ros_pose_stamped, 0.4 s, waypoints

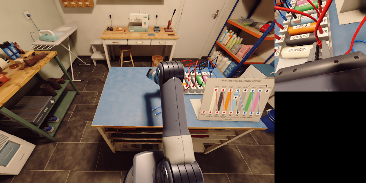R 654 -125 93, 13 -82 -56, -99 -16 1, 13. Base. Camera 19 155 692, 68 1 -74, 2 -100 0
pose: {position: {x: 0.6541, y: -0.1254, z: 0.0931}, orientation: {x: 0.674, y: -0.570, z: 0.355, w: 0.309}}
gripper: {position: 0.0126}
base: {forward: 0.0000, left: 0.0000, turn_left: 0.000}

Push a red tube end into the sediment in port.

pose: {position: {x: 0.6541, y: -0.1254, z: 0.0771}, orientation: {x: 0.675, y: -0.571, z: 0.348, w: 0.311}}
gripper: {position: 0.0002}
base: {forward: 0.0000, left: -0.0001, turn_left: 0.000}
